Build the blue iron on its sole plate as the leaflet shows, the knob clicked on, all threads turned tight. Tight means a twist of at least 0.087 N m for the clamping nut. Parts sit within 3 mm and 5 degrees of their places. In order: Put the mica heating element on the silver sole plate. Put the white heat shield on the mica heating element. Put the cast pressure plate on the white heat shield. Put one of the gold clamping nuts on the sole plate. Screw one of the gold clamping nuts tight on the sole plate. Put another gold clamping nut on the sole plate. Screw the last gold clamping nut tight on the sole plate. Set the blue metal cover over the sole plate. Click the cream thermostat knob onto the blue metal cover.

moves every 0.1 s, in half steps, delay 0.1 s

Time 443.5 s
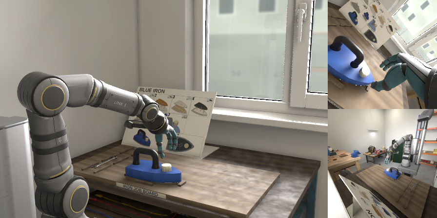C511 R502587528511597519550478584046t513510604i518568605m503568605e434530440

hold
hold
hold
hold
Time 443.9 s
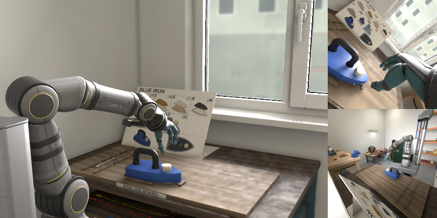C511 R502584525514596523550473583046t513510604i518568605m503568605e432531436

hold
hold
hold
hold
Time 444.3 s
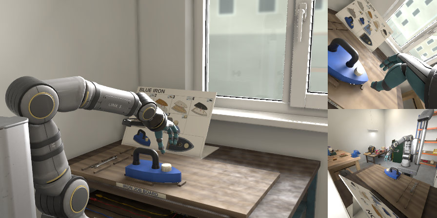C511 R502584525514596523550473583046t513510604i518568605m503568605e432531436

hold
hold
hold
hold
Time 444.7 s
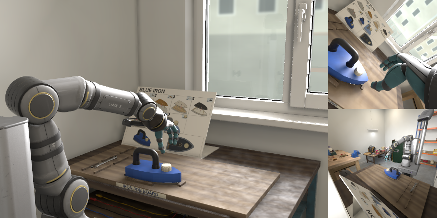C511 R502584525514596523550473583046t513510604i518568605m503568605e432531436

done
